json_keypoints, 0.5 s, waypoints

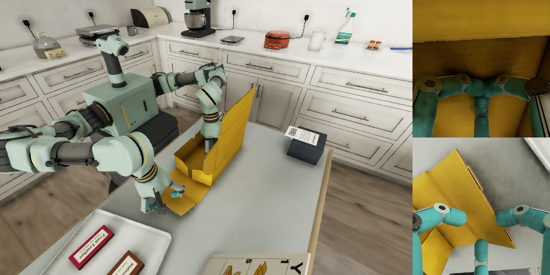R 530 -279 48, 1 24 -97, -88 -46 -12, 40, tips 0 -28 133, 24 14 132, -24 14 132. L 550 -2 13, 20 -7 -98, 87 48 14, 0, tips 0 8 131, 6 0 130, -5 -2 130. Base. Camera 812 -484 555, -41 64 -64, 84 54 -1
{"right": {"points": [528.7, -307.2, 164.9, 556.2, -265.0, 51.9, 503.7, -292.8, 44.6], "thumb": [0.0, -28.1, 132.6], "index": [23.8, 13.9, 131.9], "middle": [-24.4, 14.0, 132.4]}, "left": {"points": [526.4, 6.7, 130.6, 558.6, 2.6, 14.7, 541.3, -7.0, 11.9], "thumb": [0.0, 8.4, 130.7], "index": [6.4, 0.5, 130.2], "middle": [-4.6, -2.2, 130.4]}, "base": [0.0, 0.0, 0.000]}

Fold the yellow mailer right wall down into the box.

{"right": {"points": [530.4, -307.2, 163.3, 555.3, -266.3, 50.0, 507.8, -291.3, 43.4], "thumb": [0.0, -28.0, 132.6], "index": [17.3, 9.4, 130.0], "middle": [-24.2, 13.9, 133.0]}, "left": {"points": [528.2, 6.8, 129.4, 560.2, 2.9, 13.3, 542.9, -6.6, 10.6], "thumb": [0.0, 8.4, 131.7], "index": [4.3, -4.6, 130.3], "middle": [-5.4, -1.3, 130.5]}, "base": [0.0, 0.1, 0.000]}
